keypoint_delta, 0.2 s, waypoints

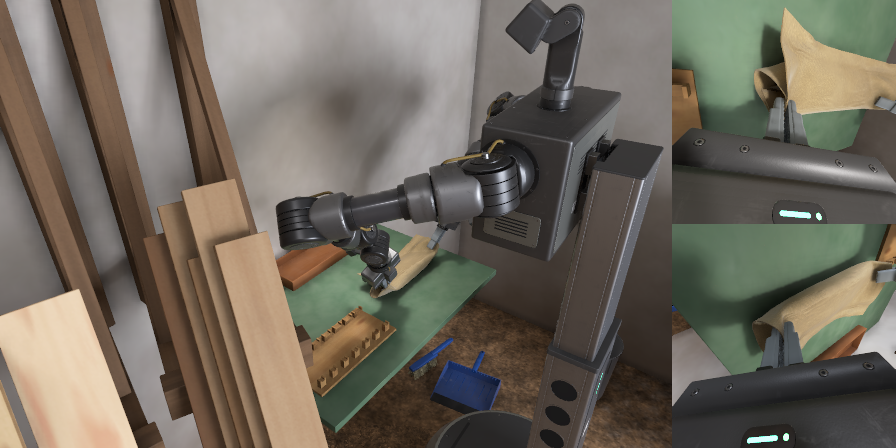R 266 903 1383, -51 80 -30, -47 -56 -69, 3. L 101 903 1198, 16 88 45, 68 -43 60, 3. Base. Camera 963, -2 51 86, 100 5 0

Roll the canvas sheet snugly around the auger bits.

R517510485491498513489494505 L518509485492496510484499506 B500500500
